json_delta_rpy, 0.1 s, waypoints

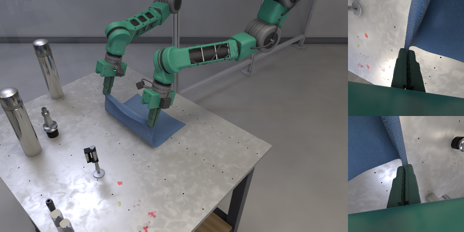R 421 -141 92, 38 0 -92, 92 -1 38, 3. L 422 131 93, 38 0 -93, -93 1 -38, 3. Base. Camera 893 720 770, -54 -54 -64, -71 71 0

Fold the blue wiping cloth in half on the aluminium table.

{"right": {"position": {"x": -37.1, "y": 0.5, "z": -3.4}, "rotation": {"roll": 0.3, "pitch": -5.0, "yaw": 0.0}, "grip": 0.05}, "left": {"position": {"x": -38.5, "y": 0.6, "z": -4.5}, "rotation": {"roll": 0.0, "pitch": -1.2, "yaw": -0.1}, "grip": 0.06}, "base": {"forward": 0.3, "left": -0.1, "turn_left": 0.0}}
